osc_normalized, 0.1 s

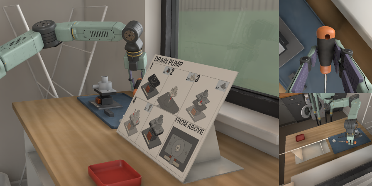R 844 -100 107, 28 23 -93, 63 -77 0, 32. Base. Camera -21 -1272 403, 58 78 -22, 80 -60 0

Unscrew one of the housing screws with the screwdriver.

[-0.035, -0.049, 0.034, 0.028, -0.073, -0.170, 1.00, 0.000, 0.000, 0.000]
